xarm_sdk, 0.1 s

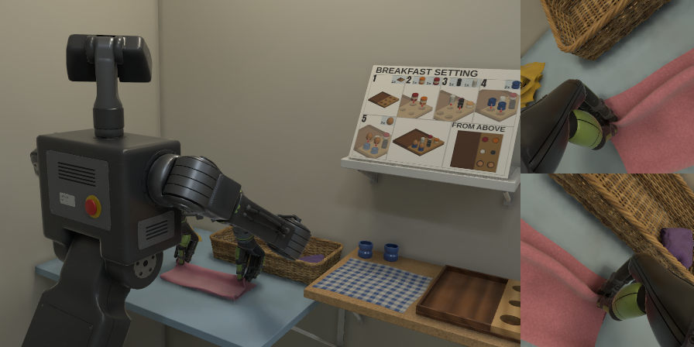R 490 -28 36, -31 -1 -95, 95 6 -31, 0, tips 14 35 125, 21 50 126, 5 49 126, -13 47 121, -28 49 109. L 477 197 33, -31 -2 -95, -95 -5 31, 0, tips 15 -35 123, 22 -49 125, 3 -48 125, -13 -47 122, -27 -49 110. Base. Camera -708 -872 707, 81 53 -23, 55 -83 2
right.set_servo_cartesian([489.6, -28.3, 35.9, -162.2, -0.6, 93.5])
right.set_gripper_position(0)
right.move_thumb(14.5, 35.4, 124.7)
right.move_index(21.3, 50.0, 125.5)
right.move_middle(5.3, 49.3, 126.4)
right.move_ring(-12.6, 46.5, 121.4)
right.move_little(-27.5, 49.1, 109.1)
left.set_servo_cartesian([477.0, 196.9, 32.9, 161.9, -0.3, -87.2])
left.set_gripper_position(0)
left.move_thumb(14.5, -35.2, 123.5)
left.move_index(21.9, -49.2, 125.3)
left.move_middle(2.9, -48.2, 125.1)
left.move_ring(-12.6, -46.9, 121.9)
left.move_little(-27.1, -49.3, 109.5)
base.move(0.0, 0.0, 0.0)

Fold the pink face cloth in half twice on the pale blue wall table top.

right.set_servo_cartesian([489.7, -28.1, 35.9, -162.1, -0.6, 93.5])
right.move_thumb(19.7, 72.0, 106.4)
right.move_index(18.8, 28.9, 115.9)
right.move_middle(5.0, 37.1, 119.7)
right.move_little(-27.4, 49.1, 109.1)
left.move_thumb(19.2, -68.2, 107.6)
left.move_index(18.1, -28.3, 114.8)
left.move_middle(5.2, -38.6, 120.3)
left.move_ring(-12.6, -47.2, 121.9)
left.move_little(-27.0, -49.3, 109.5)
